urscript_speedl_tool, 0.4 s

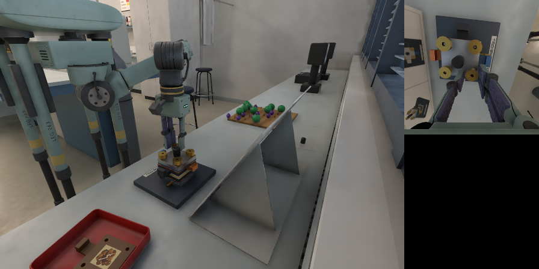R -83 274 540, 0 100 0, -87 0 50, 29. Base. Camera 386, 0 42 91, 100 1 0

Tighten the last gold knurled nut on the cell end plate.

speedl(in_tool([-0.002, -0.001, -0.002, 0.02, 0.00, -2.21]), a=5)
rq_move(192)
set_base([0.000, 0.000, 0.000])
